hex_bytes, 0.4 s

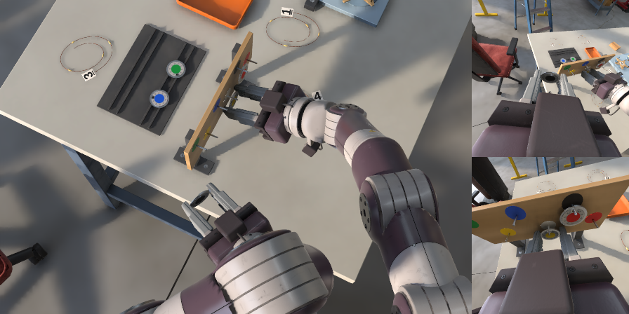R 5 1212 481, -79 48 38, 43 0 90, 37. L -49 1073 260, -56 47 68, 78 1 63, 37. Base. Camera 2160, 0 95 30, 100 0 0

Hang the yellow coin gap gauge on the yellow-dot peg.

7D17F673A800800800B93800800800800800800B99800800800
